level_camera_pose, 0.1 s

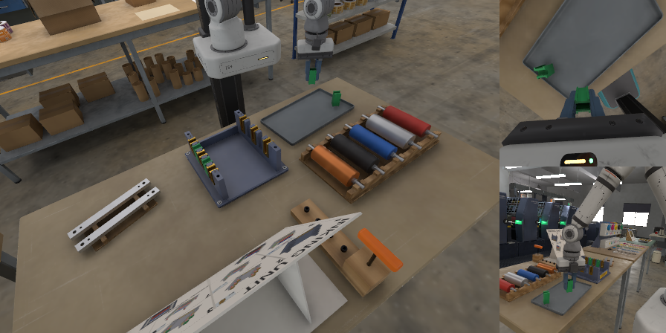R 179 456 840, 0 100 0, -100 0 8, 22. Base. Camera 552, -7 73 68, 100 9 0
R545614460500600500400500508022 B500500500

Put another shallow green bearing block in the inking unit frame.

R542604456500600501400500500000
